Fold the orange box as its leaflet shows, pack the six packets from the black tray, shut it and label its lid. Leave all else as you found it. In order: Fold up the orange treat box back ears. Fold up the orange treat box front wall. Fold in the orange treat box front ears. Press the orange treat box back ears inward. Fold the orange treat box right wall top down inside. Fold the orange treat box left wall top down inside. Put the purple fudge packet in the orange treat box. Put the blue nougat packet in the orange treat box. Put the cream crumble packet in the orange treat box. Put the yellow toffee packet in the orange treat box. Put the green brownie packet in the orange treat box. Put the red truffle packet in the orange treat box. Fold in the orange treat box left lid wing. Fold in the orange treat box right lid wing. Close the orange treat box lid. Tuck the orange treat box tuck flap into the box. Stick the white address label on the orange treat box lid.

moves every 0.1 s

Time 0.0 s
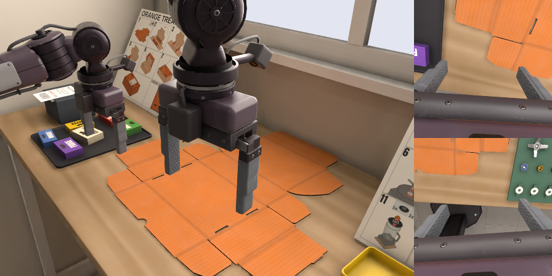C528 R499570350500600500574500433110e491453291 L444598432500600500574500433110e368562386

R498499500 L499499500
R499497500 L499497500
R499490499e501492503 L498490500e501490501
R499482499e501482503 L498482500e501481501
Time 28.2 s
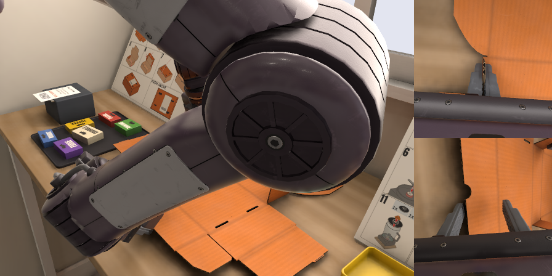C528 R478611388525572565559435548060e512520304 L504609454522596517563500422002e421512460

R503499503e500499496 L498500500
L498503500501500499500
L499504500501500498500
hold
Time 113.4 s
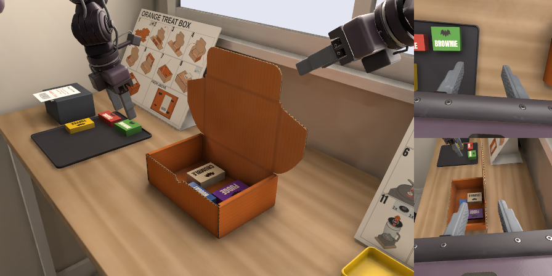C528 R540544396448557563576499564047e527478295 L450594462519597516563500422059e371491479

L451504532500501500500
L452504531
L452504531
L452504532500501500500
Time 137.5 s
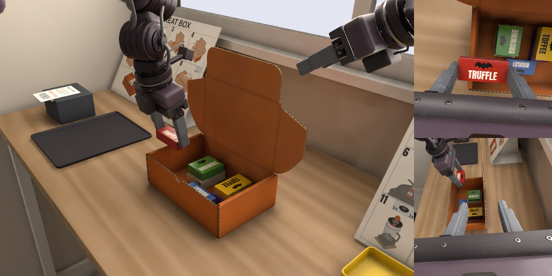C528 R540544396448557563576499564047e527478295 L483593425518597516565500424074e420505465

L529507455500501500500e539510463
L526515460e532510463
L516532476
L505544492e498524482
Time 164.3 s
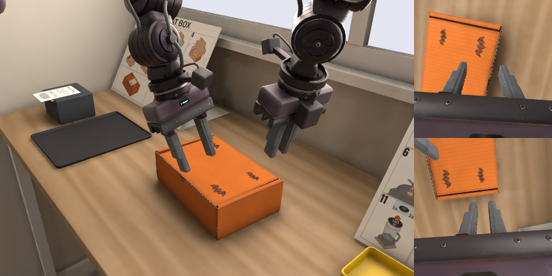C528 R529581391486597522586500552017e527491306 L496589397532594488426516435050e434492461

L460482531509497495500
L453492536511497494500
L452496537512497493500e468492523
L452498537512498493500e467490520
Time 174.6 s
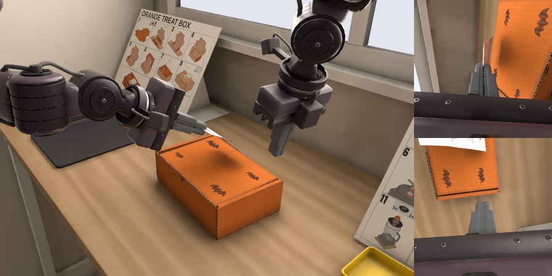C528 R529581391486597522586500552000e527491306 L500578408573549548459587473000e379547400

R497499503500501500500 L507518493499501501500
R488502516500503500500 L494521499498500502500
R479506530500504500500 L489520498496500504500
R475508535500505500500 L490519496495500506500
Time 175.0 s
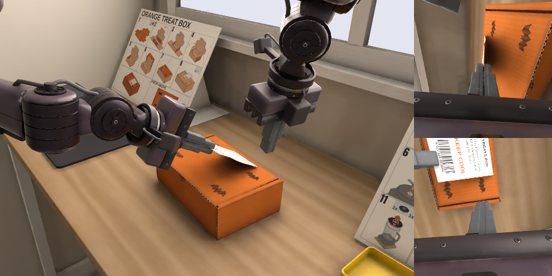C528 R526582396487597523587500549000e528494312 L502586405571552547456585471000e381547398

R476509535500505500500 L492520497495500508500
R478512533500505499500 L495517497495500507500
R479515530500505499500 L497512497496500505500
R483525522500504500500 L497508498498500503500
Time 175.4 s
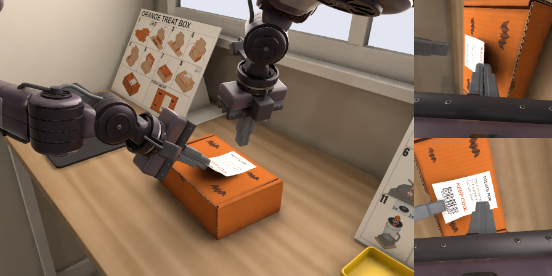C528 R515588413489597523591500542000e526500326 L499594404565563542448578465000e382547397

R490532512 L498504499
R496526504e495509510 L498501500
R498514501
R500507500
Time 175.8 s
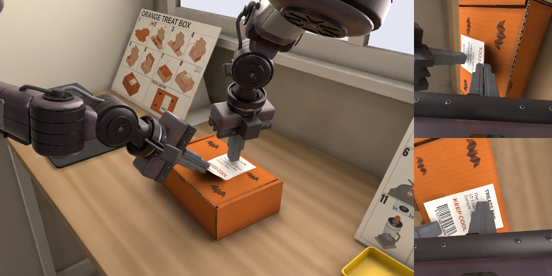C528 R513598416489597523592501540000e523504331 L499595404564564542447577464000e382547397

R499505499
hold
hold
L499500500500500500516
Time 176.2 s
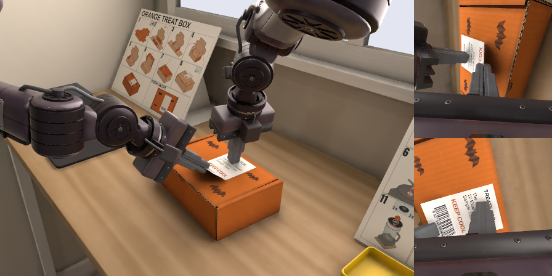C528 R513600416489597524592500540000e523505331 L499595403564564542447577464000e382547397

hold
hold
hold
hold
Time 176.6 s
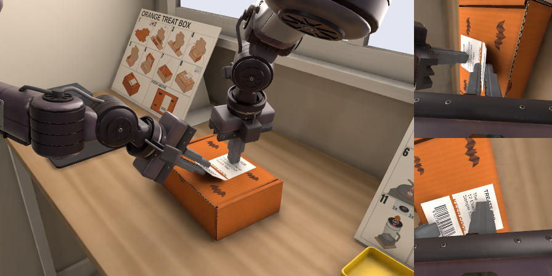C528 R513600416489597524592500540000e523505331 L499596403564564542447577464005e382547397

hold
L490493502498502503500
L476484506496505507500
L468481516496507508500
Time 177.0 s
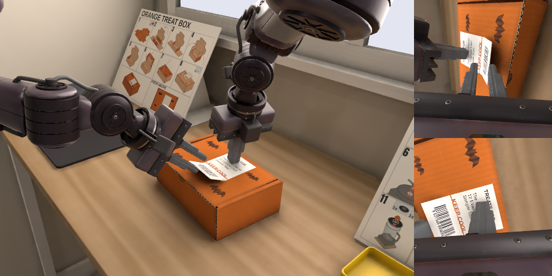C528 R513600416489597524592500540000e523505331 L496594404563567539443574464016e377547399

L469483528497510506500
L471485536498512503500
L471486539499512502500
R495498498 L472486538499512502500
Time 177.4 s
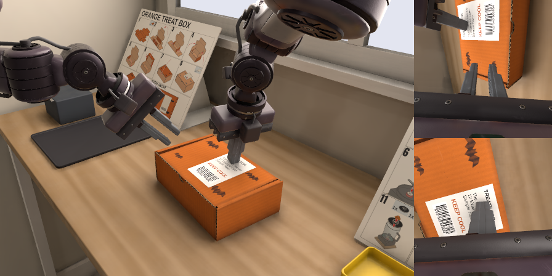C528 R513600416489597524592500540000e523505331 L481586419563574525432568473016e359543413

R489493494 L475487535499512502500
R486490490 L475487532500512501500e469481515
R485497488 L474487531500512501500e476479527
R486504490 L475489528499511502500e484480534
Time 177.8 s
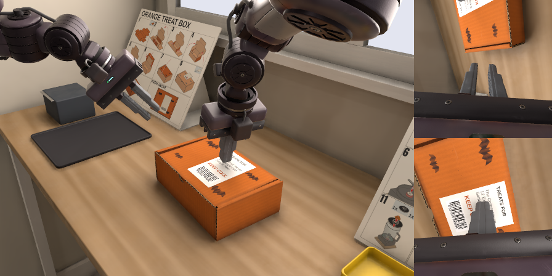C528 R507598413490597524592500540000e524504327 L470580434565575514426566485016e344534423

R491507495 L483494518499507502500
R497507499
hold
R500502498
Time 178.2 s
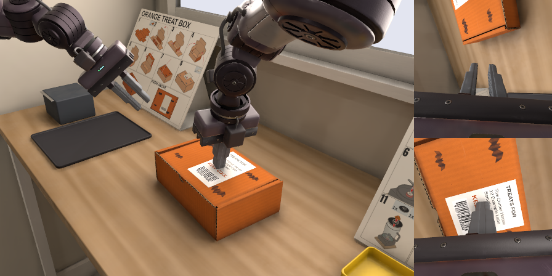C528 R505600412489597523592500540000e523506326 L466578439564576509425565489016e342530429

hold
R499501497
R492495492 L500500500
R483489488
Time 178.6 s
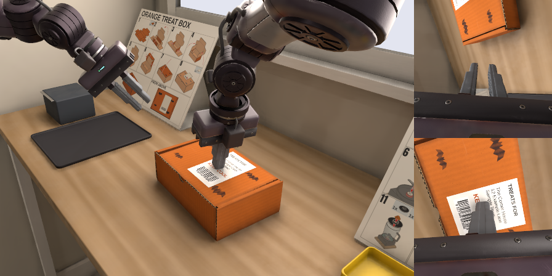C528 R505600411489597523592500540000e523506325 L466578439564576509424565489016e342530429

R481493488
R484503488
R490507493
R497507498
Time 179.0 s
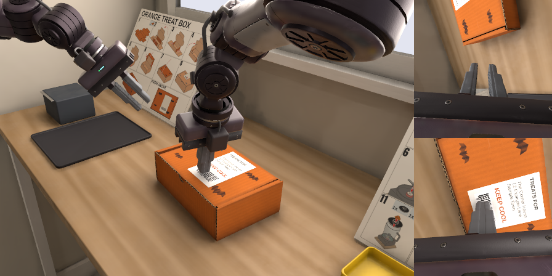C528 R497599406490597523592500540000e523507322 L466578439564576509424565489016e342530429

R500504500
hold
R499501499
R499500499
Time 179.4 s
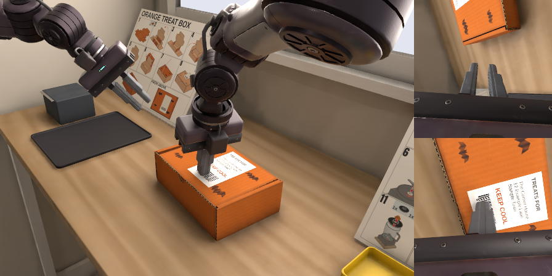C528 R498600406490597523592500540000e523507322 L466578439564576509424565489016e342530429

R499494499
R499488499
R500490500
hold
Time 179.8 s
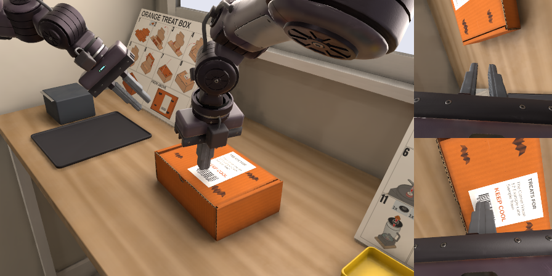C528 R498597406489597523592500540000e523506321 L466578439564576509424565489016e342530429

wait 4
R500499498
R500499497
hold
hold
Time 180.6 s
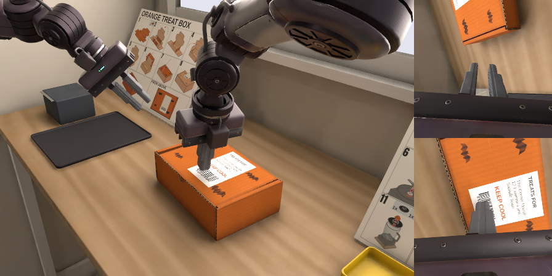C528 R498597406489597523592500540000e523506321 L466578439564576509424565489016e342530429

R510482500500500500540 L499500499500500500534
R521466500500500500540e509480496
R529465491500500500540
R533473479500500500540
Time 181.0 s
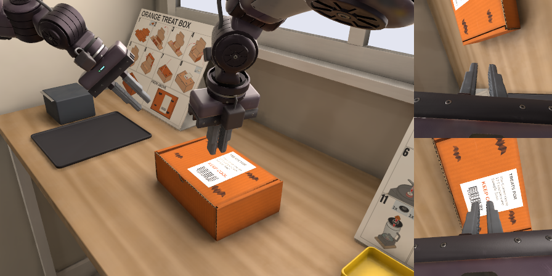C528 R504588405489597524592500540011e526499318 L466578439564576509424565489016e342530429

R535478472500500500533
R534479471
R535480471
R532482474
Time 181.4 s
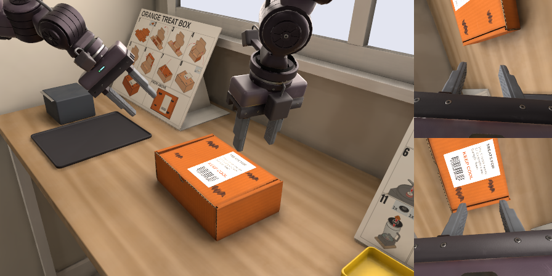C528 R521577392489597524592500540051e527492304 L466578439564576509424565489050e342530429

R519488484
hold
R499499500
R499500500
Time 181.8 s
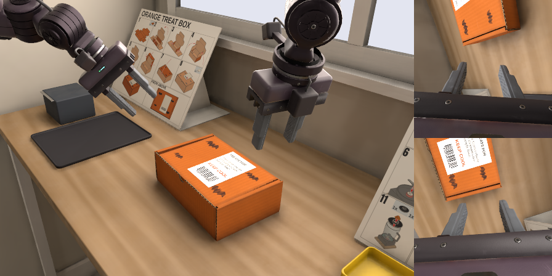C528 R527574388489597523591501540051e527490301 L466579439564576509424564489050e342530429

hold
L499499499
hold
hold
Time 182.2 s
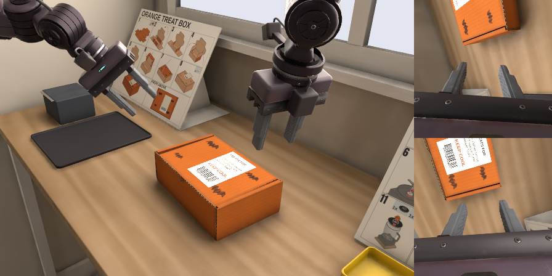C528 R527574388489597523592500540051e526490301 L466578439564576509424565489050e342530429

hold
hold
hold
hold
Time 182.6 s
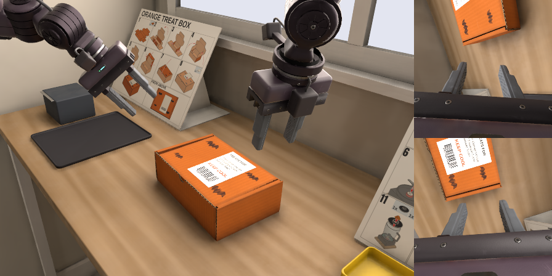C528 R527574388489597523592501540051e526490301 L466578439564576509424565489050e342530429

done
